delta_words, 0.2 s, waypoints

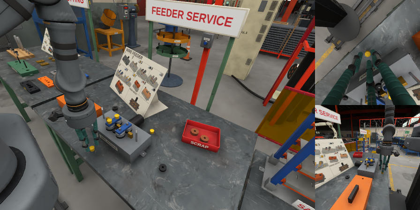R -246 523 406, 0 100 0, -80 0 60, 32. Base. Camera 1385, 4 60 80, 100 -7 0

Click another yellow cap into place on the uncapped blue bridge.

R down 4 B500500500
